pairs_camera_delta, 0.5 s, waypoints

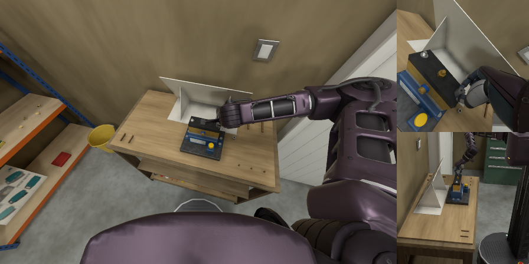R 86 -33 568, 0 54 84, 7 -84 54, 3, tips 10 30 104, 15 53 105, 6 38 53, -9 36 47, -18 35 43. Base. Head 0 57. Camera 652, 0 -54 -84

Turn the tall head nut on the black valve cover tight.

position x=+0 y=-2 z=+1 rotation rx=-0.4 ry=+11.6 rz=+17.2 grip=-3 thumb thumb_x=+16 thumb_y=+33 thumb_z=-19 index index_x=+3 index_y=-26 index_z=-13 ring ring_x=+0 ring_y=+0 ring_z=+0 little little_x=+0 little_y=+0 little_z=+0 | base forward=+0 left=-1 turn_left=+0.0 | head pan=-0.1 tilt=+0.0
